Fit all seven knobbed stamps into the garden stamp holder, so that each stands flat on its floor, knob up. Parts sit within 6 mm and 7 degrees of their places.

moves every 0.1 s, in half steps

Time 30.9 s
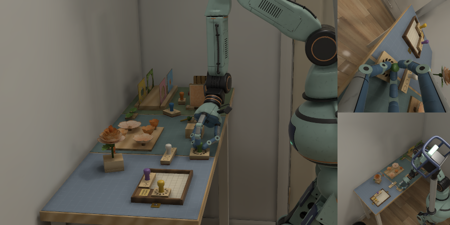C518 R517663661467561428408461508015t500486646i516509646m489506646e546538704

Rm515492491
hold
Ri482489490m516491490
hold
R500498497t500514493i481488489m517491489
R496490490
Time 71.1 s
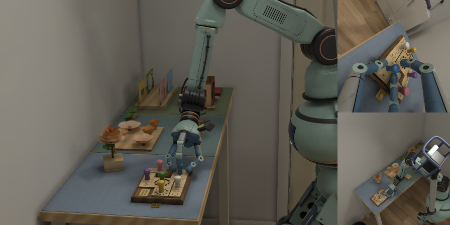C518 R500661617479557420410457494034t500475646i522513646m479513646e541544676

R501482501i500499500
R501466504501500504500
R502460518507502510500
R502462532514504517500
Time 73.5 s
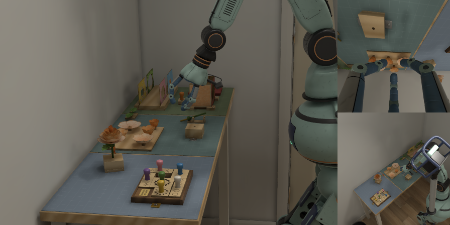C518 R503638698454589503448476418035t500475646i522512646m478513646e577508692

R498488606520490485500
R499488613517488483500
R499490616514486480500
R501492615512486479500
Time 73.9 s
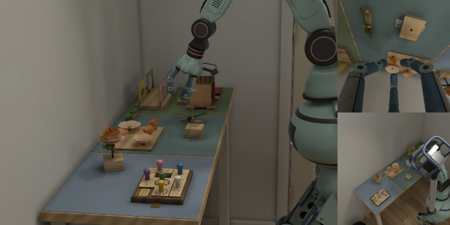C518 R503636722466594510454493411035t500475646i522512646m478513646e577509698

R501494612511486477500
R499496610508486477500
R499498610505484477500
R501498609502482477500
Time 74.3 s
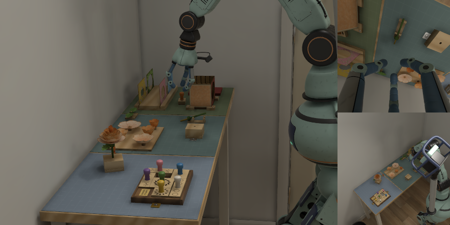C518 R504635746481598510465503407035t500475646i522512646m478513646e572514707

R502498610501482479500
R501500612497480480500
R501502609497480483500
R502504607497480486500
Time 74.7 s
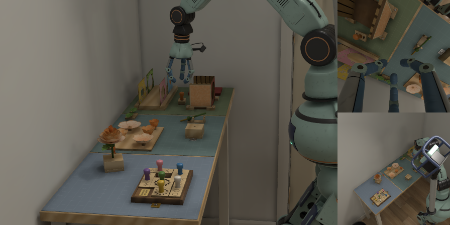C518 R505635770494600506480505402035t500475646i522512646m478513646e566523720

R502504607494478489500
R502506610494476492500
R502512610496474493500
R501516606496474496500
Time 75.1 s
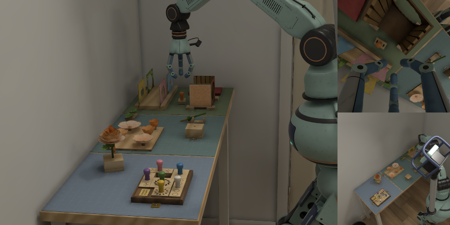C518 R506637794500600501499501400035t500475646i522512646m478513646e562536735

R500530592497478500500
R502544576499482501500
R502552544501488501500
R499558516
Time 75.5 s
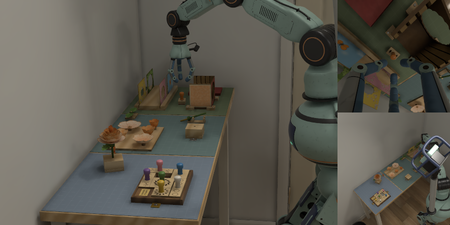C518 R506647807500600499511499401035t500475646i522512646m478513646e561552747

R499548501
R499536499
R500522500
hold
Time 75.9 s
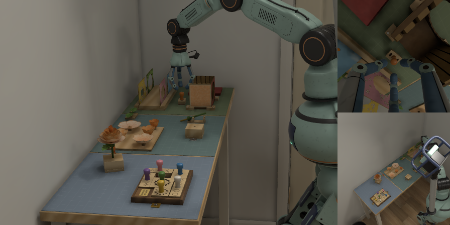C518 R506654807500600500511500401035t500475646i522512646m478513646e559556748

hold
hold
R499516499
R499532499
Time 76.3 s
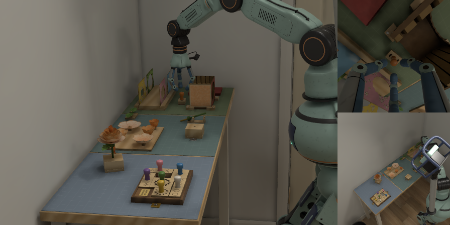C518 R506656807500600500511500401035t500475646i522512646m478513646e559556748

R500536500
R500530500
R500516500
hold
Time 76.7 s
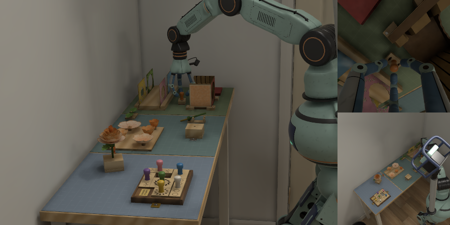C518 R506661807500600500511500401035t500475646i522512646m478513646e558560749

hold
Rt500504500i496499500m503498500
hold
Rt500504500i496498500m503498500
Rt500504500i497498500m504498500
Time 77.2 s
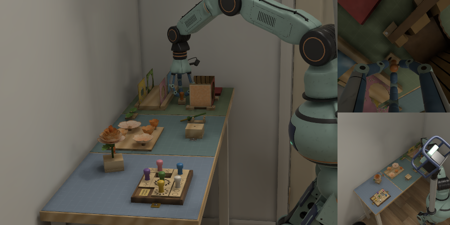C518 R506661807500600500511500401026t500480646i518511646m481511646e558560749

Rt500504500i497498500m504498500
Rt500504500i497498500m504498500
Rt500504500i497498500m504497500
Rt500504500i497498500m504497500
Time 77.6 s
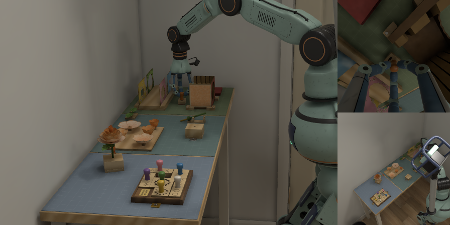C518 R506661807500600500511500401017t500484646i515509646m486509647e558560749

Rt500504500i496498500m504497500
Rt500503499i495497498m505497498
Rt500510495i487492492m513492492
Rt500517490i479488485m521488485
Rt500518490i478487485m523487484
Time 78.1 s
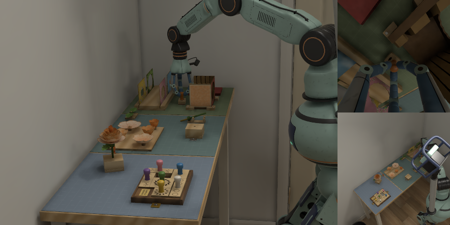C518 R506661807500600500511500401013t500486646i513508646m487507646e558560749

Rt500517490
Ri479488486m522487485
hold
hold
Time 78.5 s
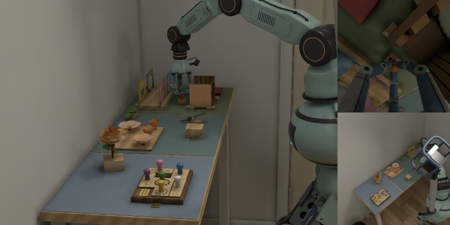C518 R506661807500600500511500401013t500487646i513507646m488507646e558560749

R500484500
R500464500
R500442497
R497430492500498500500
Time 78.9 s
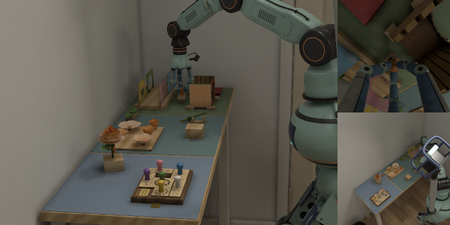C518 R506654807500600500511500401013t500487646i513508646m488507646e559556748

R488430463499490499500
R477444431499484499500
R469458412500480500500
R467470402500476500500
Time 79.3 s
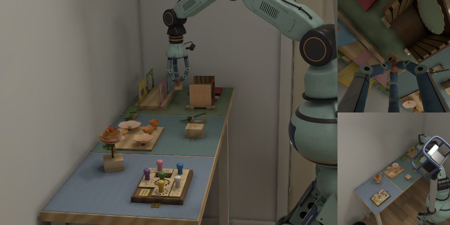C518 R502641794500600500521500402013t500487646i513508646m488507646e559544739

R468480397500476500500
R470484396499476499500
R471486397497476500500
R473490399499478501500
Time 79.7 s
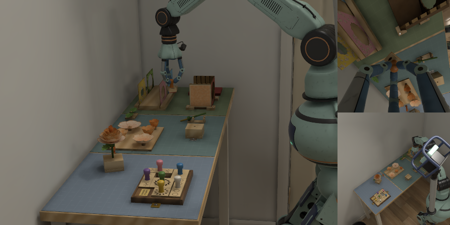C518 R495637771500600500539500408013t500487646i513508646m488507646e558535726

R475492399500478500500
R477494397499476499500
R478494396500476500500
R481496396499476501500
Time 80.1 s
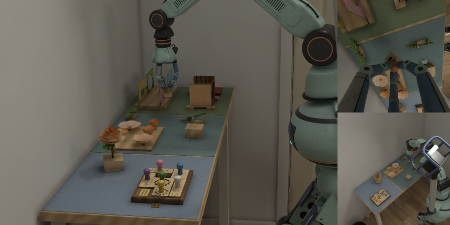C518 R489636748500600501554501416013t500487646i513508645m488507646e557529715

R481496396497476500500
R484498396499478499500
R485498394500478500500
R487500396499476501500
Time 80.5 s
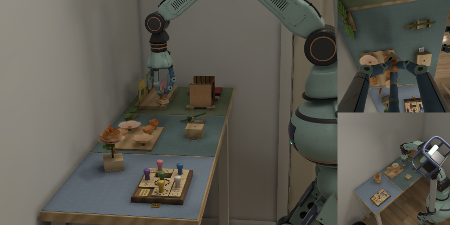C518 R486635725500600501568501427013t500487646i513508645m488507646e556526704

R489500393499476501500
R491500394499476499500
R491502394499476499500
R491502394499476501500
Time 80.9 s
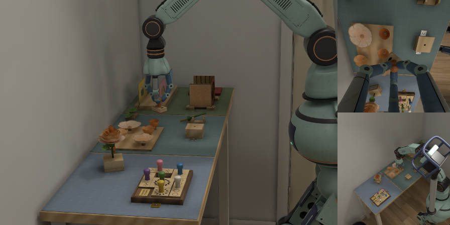C518 R483636701500600500581500441013t500487646i513508645m488507646e555525694

R494502394499476501500
R496504394500478500500
R498506393499478499500
R499504394497478500500
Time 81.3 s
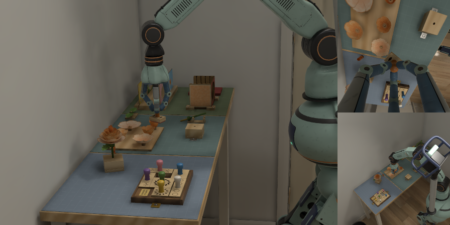C518 R482637678500600500590500456013t500487646i513508645m488507646e554525684

R501504395499476501500
R504506392499476501500
R505508391499476499500
R505506394500478500500
